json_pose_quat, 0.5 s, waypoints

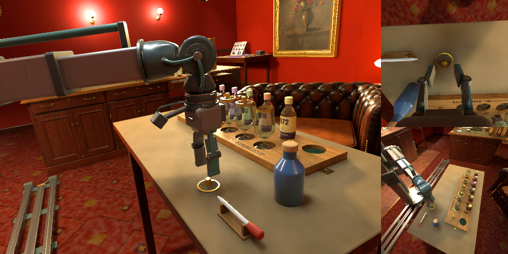R 171 -711 61, 0 0 -100, 80 60 0, 44. Base. Camera -310 -791 309, 93 21 -31, 19 -98 -9
{"arm": {"position": [0.171, -0.711, 0.061], "rotation": [0.001, 0.449, 0.894, -0.001], "gripper": 0.044}, "base": [0.000, 0.000, 0.000]}

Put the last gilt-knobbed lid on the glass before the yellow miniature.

{"arm": {"position": [0.169, -0.712, 0.042], "rotation": [0.000, 0.449, 0.894, -0.001]}}
